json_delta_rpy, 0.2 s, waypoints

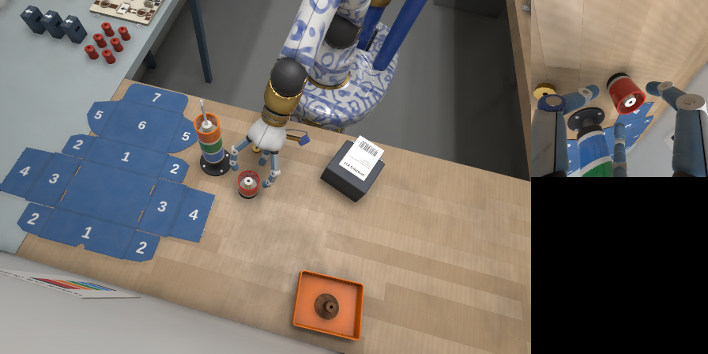R 527 -24 70, 47 -3 -88, 88 -3 47, 79, tips 0 -41 146, 44 25 146, -43 25 147. Base. Camera 797 107 718, -37 -14 -92, -46 88 5

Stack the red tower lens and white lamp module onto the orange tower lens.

{"arm": {"position": {"x": 4.7, "y": -0.6, "z": -8.6}, "grip": 0.48, "thumb": {"thumb_x": 0.0, "thumb_y": 4.9, "thumb_z": 0.0}, "index": {"index_x": -5.0, "index_y": -3.0, "index_z": 0.0}, "middle": {"middle_x": 4.0, "middle_y": -2.9, "middle_z": 0.0}}, "base": {"forward": 0.1, "left": 0.0, "turn_left": 0.0}}
